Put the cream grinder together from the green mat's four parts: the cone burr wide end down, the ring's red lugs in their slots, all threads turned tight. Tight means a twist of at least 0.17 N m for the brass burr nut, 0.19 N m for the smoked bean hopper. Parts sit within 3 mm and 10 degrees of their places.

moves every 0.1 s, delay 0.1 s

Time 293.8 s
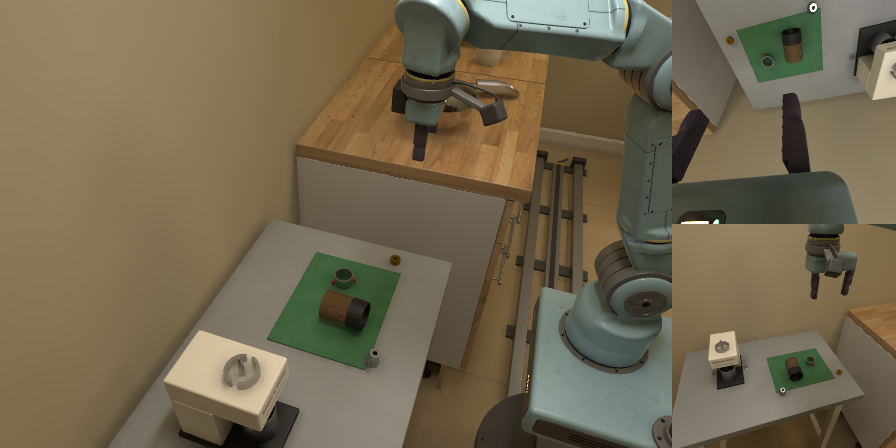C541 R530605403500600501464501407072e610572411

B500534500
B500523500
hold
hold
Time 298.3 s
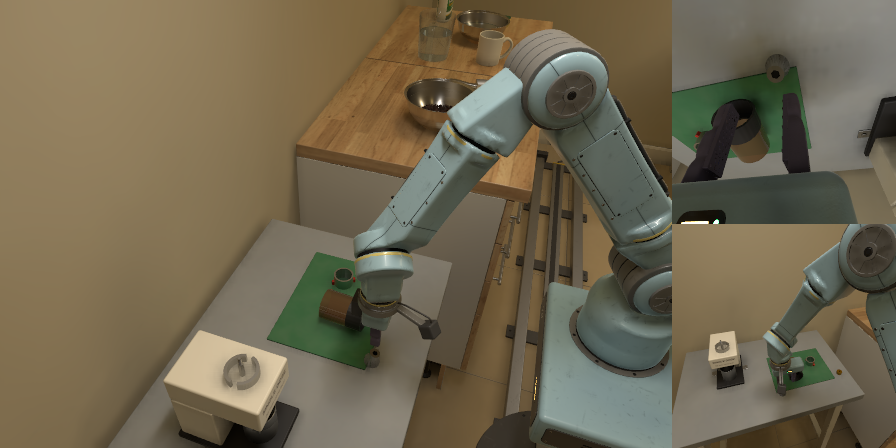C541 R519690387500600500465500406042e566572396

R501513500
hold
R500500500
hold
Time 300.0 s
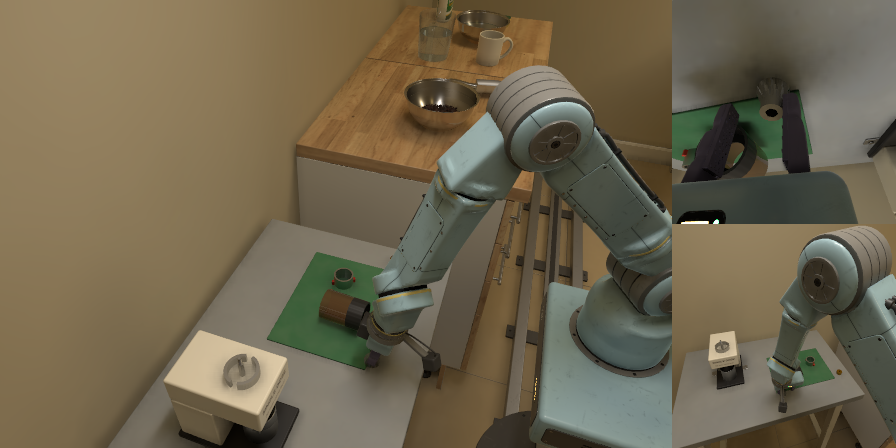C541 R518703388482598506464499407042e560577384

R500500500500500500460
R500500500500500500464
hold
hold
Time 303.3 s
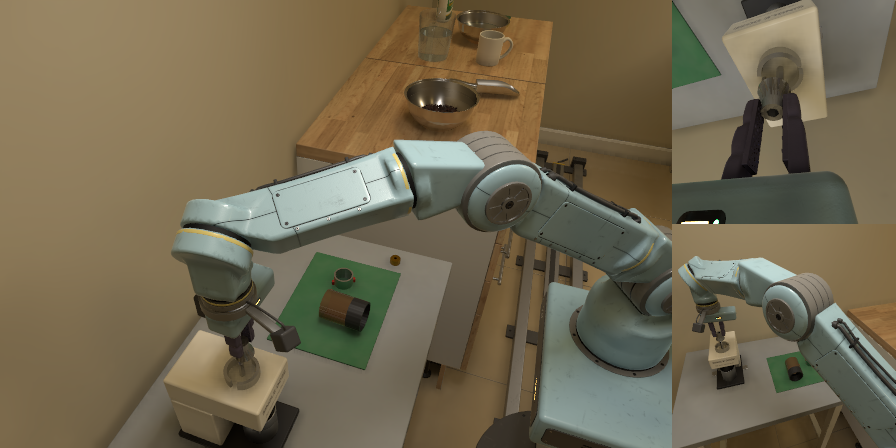C541 R468651356500600500460500408018e547595376

R496513500
R500511500
R500511500
R500512500
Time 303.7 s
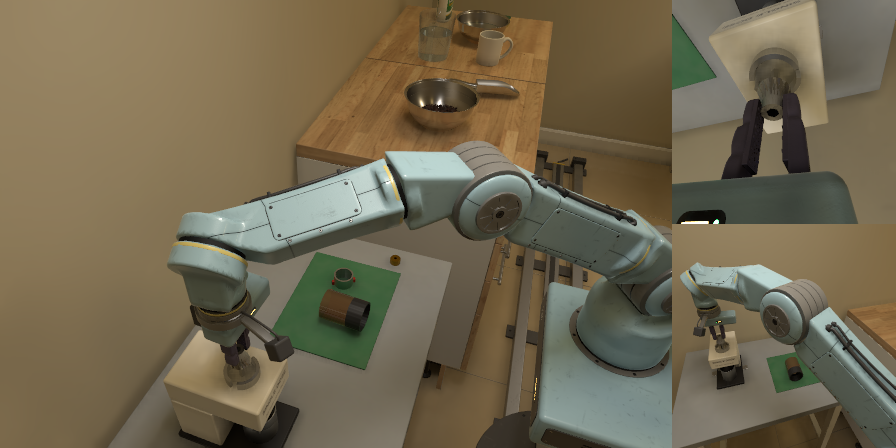C541 R466656356500600500460500408018e545598376

R500512500
R500511500
R500511500
R500509500
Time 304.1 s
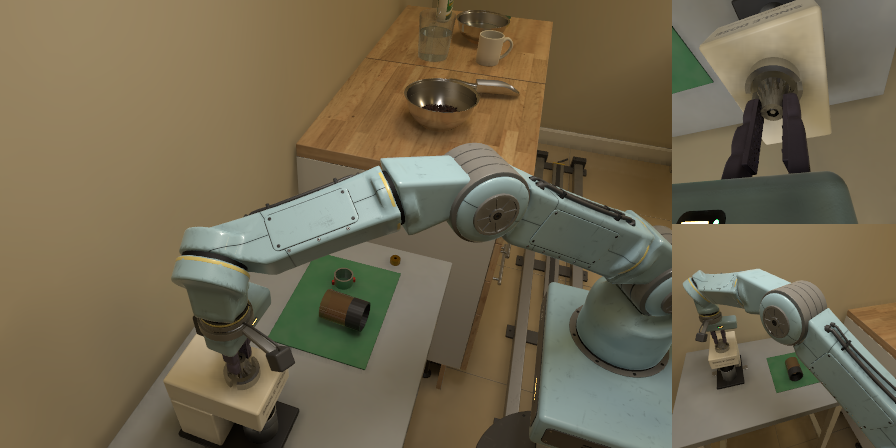C541 R466662356500600500460500408018e544599376

R500506500
hold
hold
R500501500500500500511
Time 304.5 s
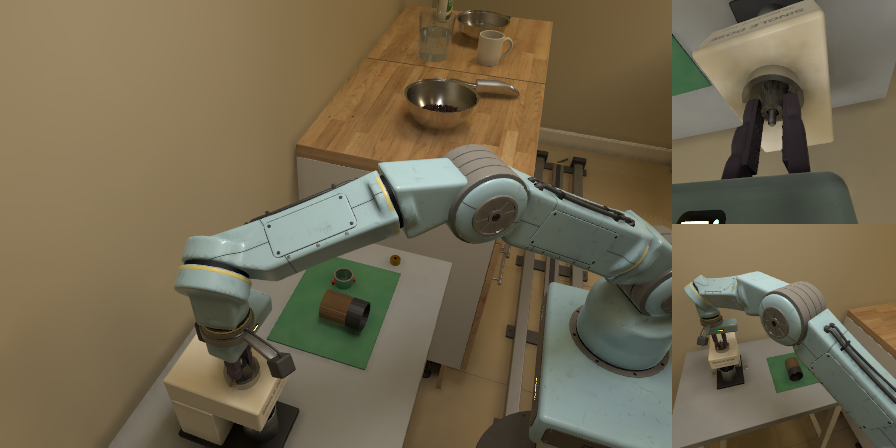C541 R466663356500600500460500408018e544599376

hold
hold
hold
R500493500
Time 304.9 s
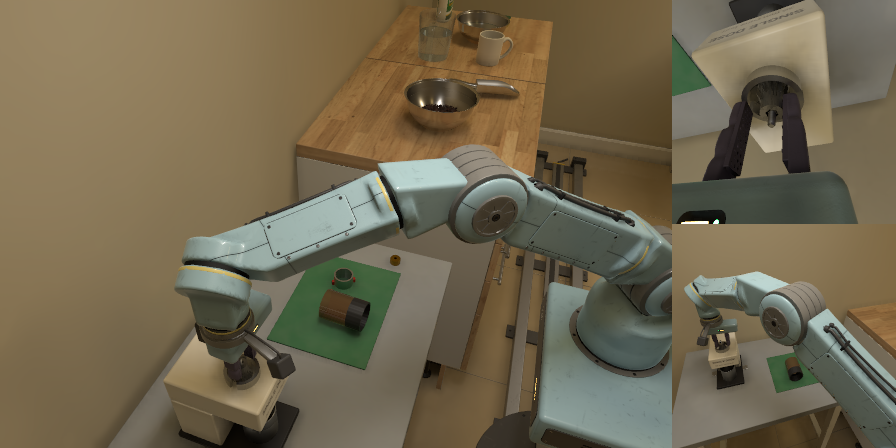C541 R466664356500600500460500408029e544599376

R500479499
R503471506500498500529
R510472520500495500500
R516483534500493500500
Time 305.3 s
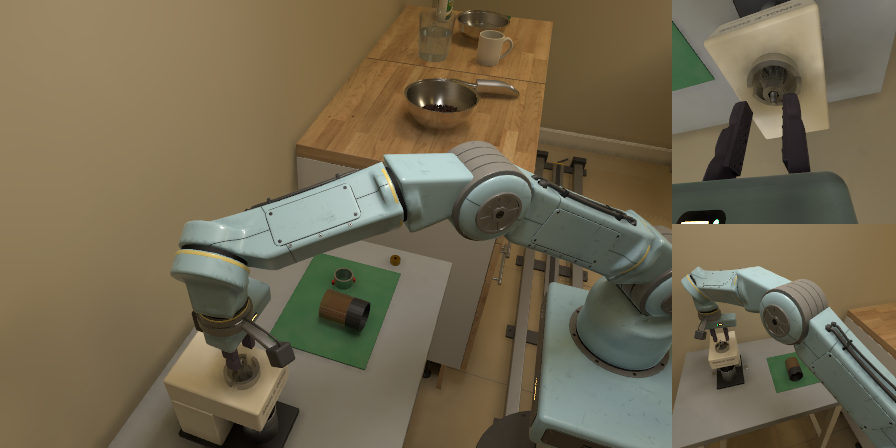C541 R467655358500600500462500408034e547594378

R521498542500493500500
R523511544500492500500e518474531
R523517545500492500500e516479531
R522520544500492500500e513484528
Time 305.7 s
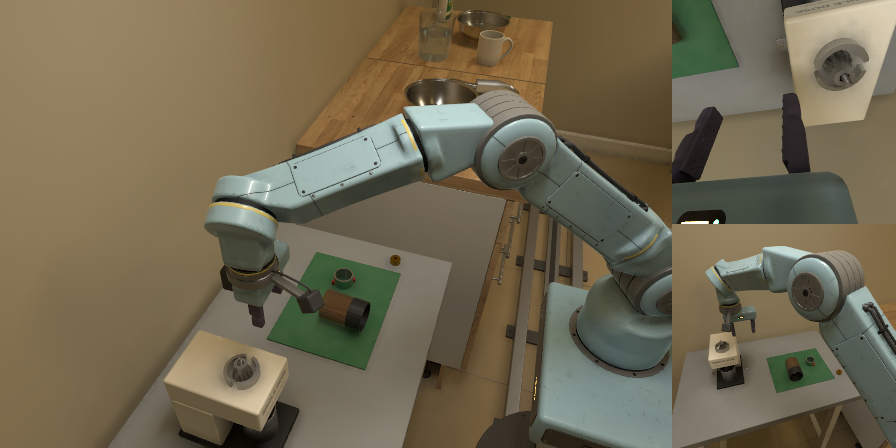C541 R475654373500600500471500404058e553584388

R522523543500493500500
R522525542501493500500
R521526542501492500500
R520526542500492500500
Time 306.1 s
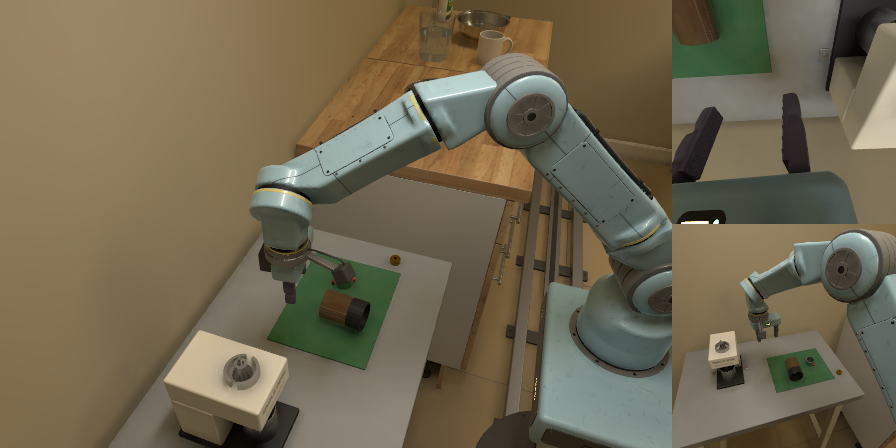C541 R485664392500600500482500402058e559578399

R521526542500493499500
R521526541500493500500
R520527540500492500500
R520527541501493500500
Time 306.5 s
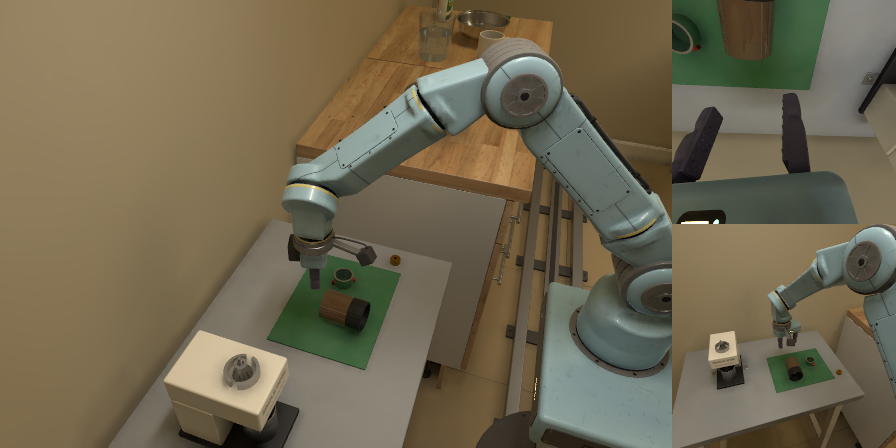C541 R494676410500600500494500400058e561578410

R520527540501493500500
R519526536500493500500
R515526531500494500500
R510526521500495500500
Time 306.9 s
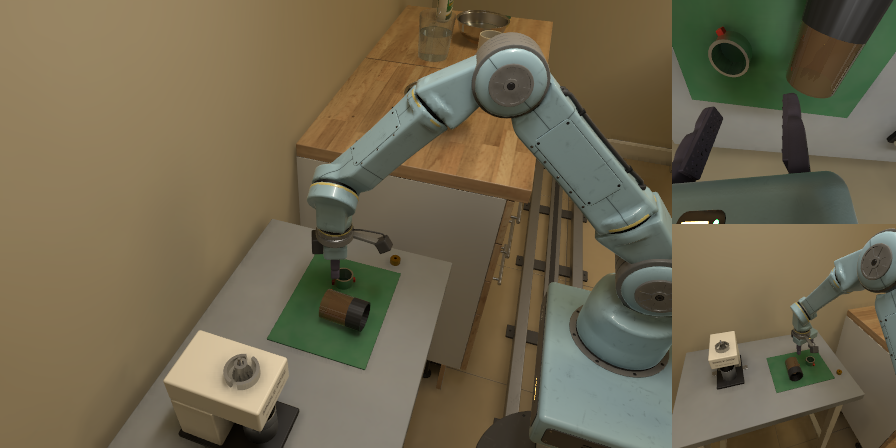C541 R502687427500600500505500400058e562580421

R505524510
R502518503501499500500
R500508500
hold
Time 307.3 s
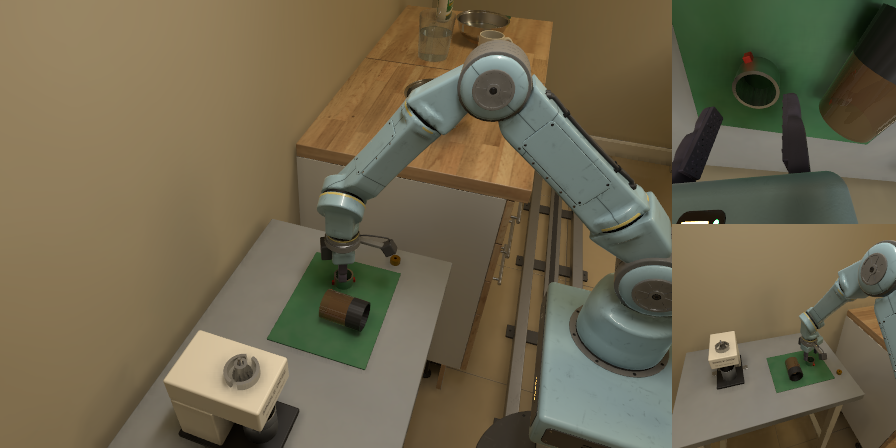C541 R505698433500600500510500401058e559585426

R500500500
hold
R502503501
R504507501
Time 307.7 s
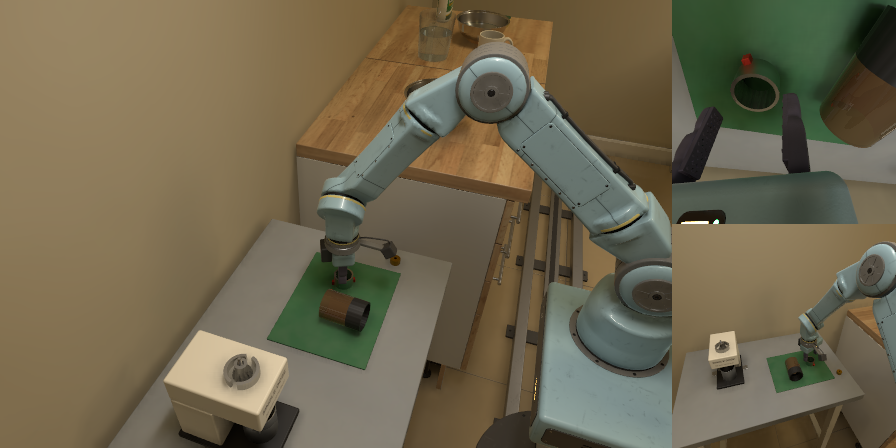C541 R505698433500600500510500401058e559586425

R504510502
R502510502
R501508502
hold
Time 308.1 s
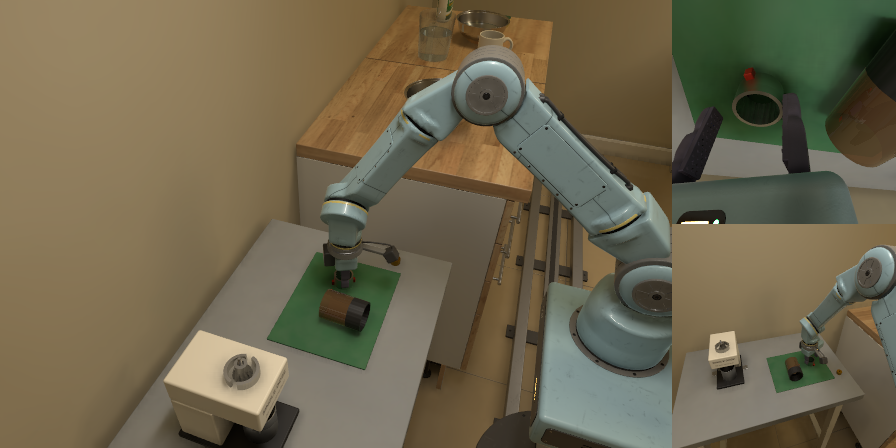C541 R507702434500600500510500401058e558587426

hold
R500500500500500500460
R500500500500500500460
R500500500500500500460
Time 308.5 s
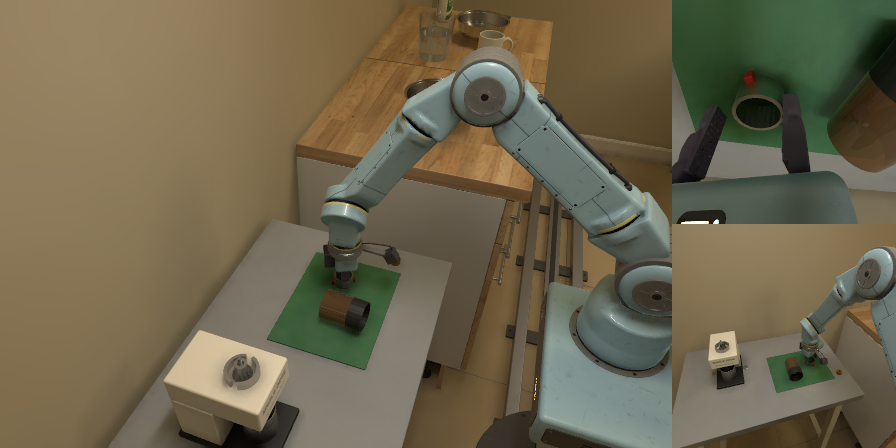C541 R507703434500600500510500401049e557588427

R500500500500500500460
R500500500500500500490
R500500500500500500490
R500500500500500500490
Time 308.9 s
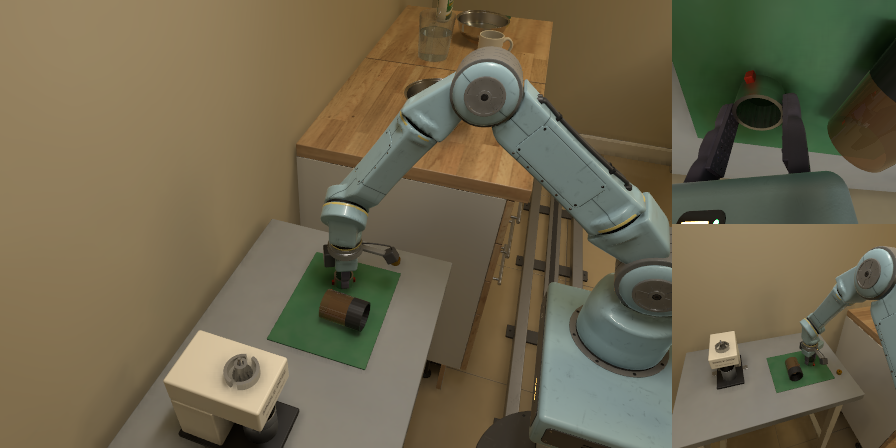C541 R507703434500600500510500401040e557588427

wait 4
R500486499500498500500
R499472497500495500500
R495463488500491500500
R489462477500488500500
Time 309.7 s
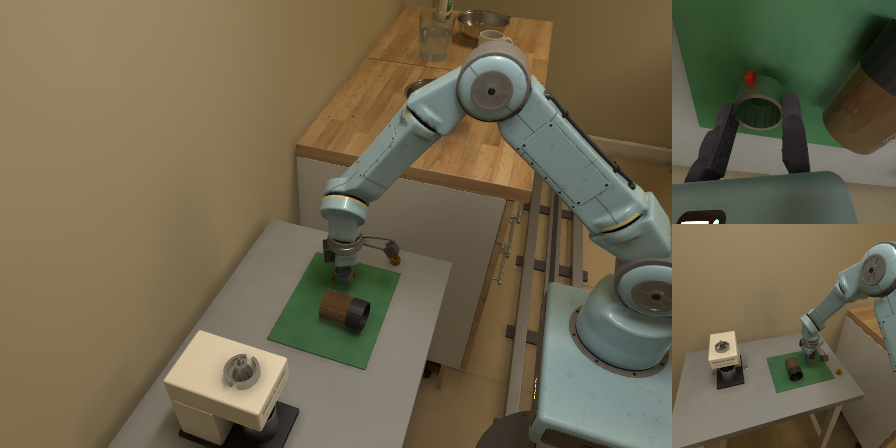C541 R506697434500600500514500401040e560584426

R485463468500485500500
R484465464500485500500
R483468462499485500500
R483469461500485500500
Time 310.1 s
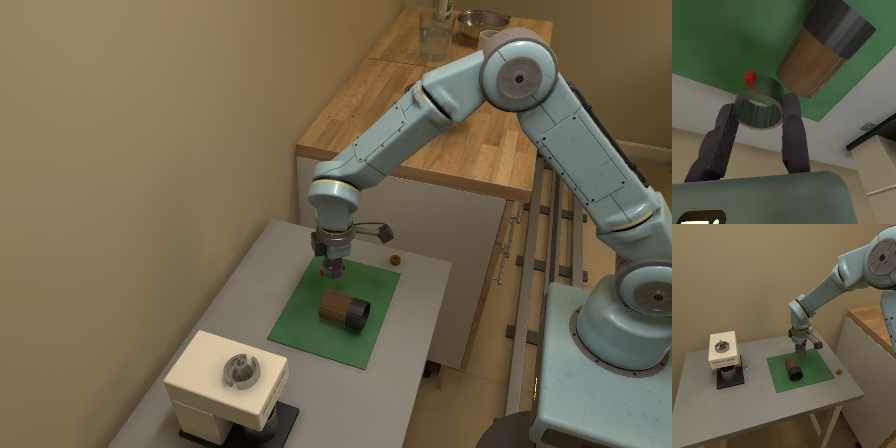C541 R501681421500600500534500406040e564578419

R483469462500485500500
R482468461500485500500
R483469462500485500500
R483469461500485500500
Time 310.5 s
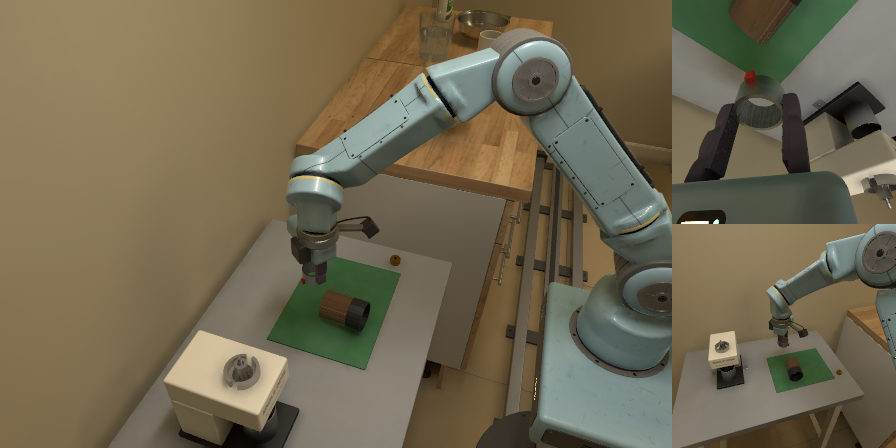C541 R493667405500600500554500416040e564576412

R483470461500485500500
R482471460499485500500
R481475458499485500500
R481480457500485500500
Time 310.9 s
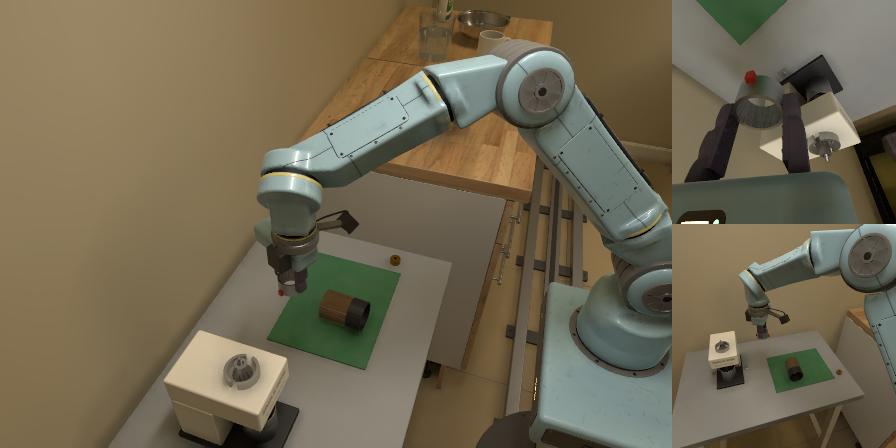C541 R485653385500600500574500432040e560578402

R480488455500486500500
R480494455500486500500
R482500460500487500500
R484504465500489501500
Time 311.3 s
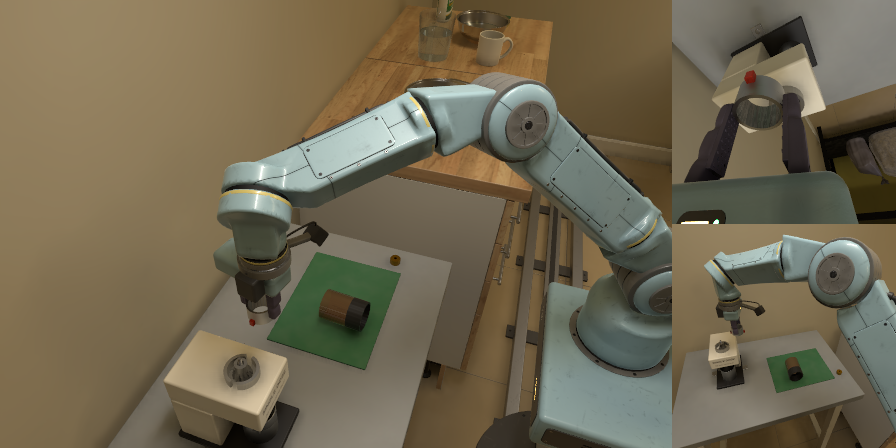C541 R477648368501600500585500448040e553584393

R488509475500492501500
R493512485500495500500
R497508494
R500502498500499500500
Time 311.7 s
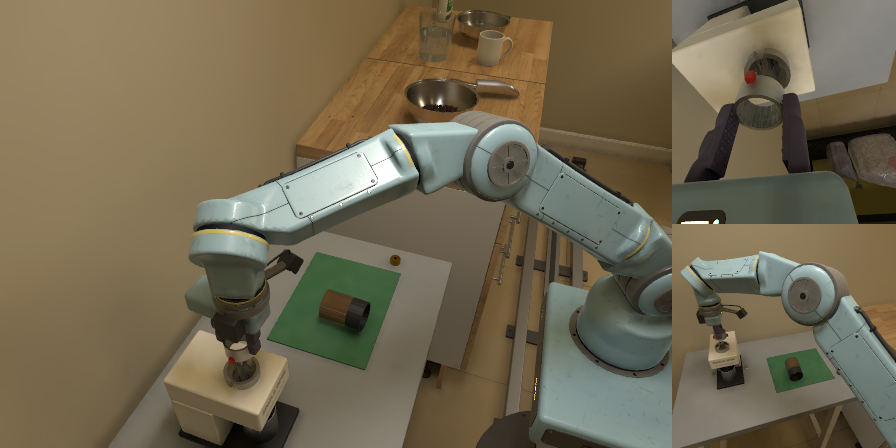C541 R472651357500600500591500459040e548592386

hold
hold
hold
hold
R500500501
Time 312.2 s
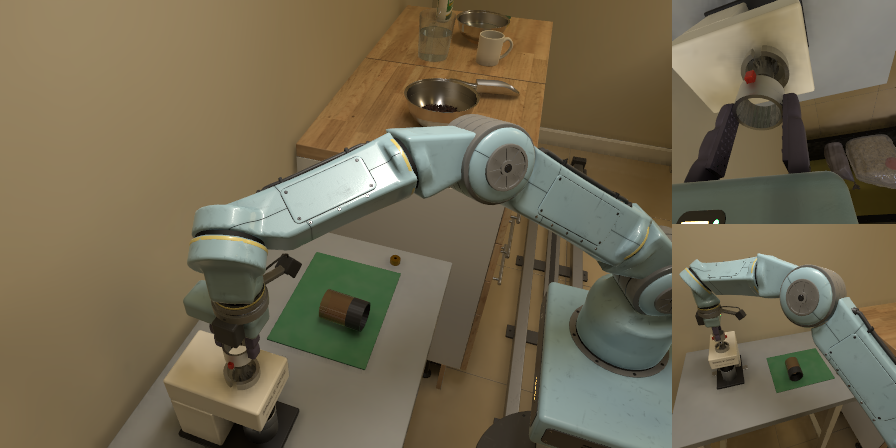C541 R472652356500600500592500460040e547592385

hold
hold
hold
R500506500500499500500
R499512500
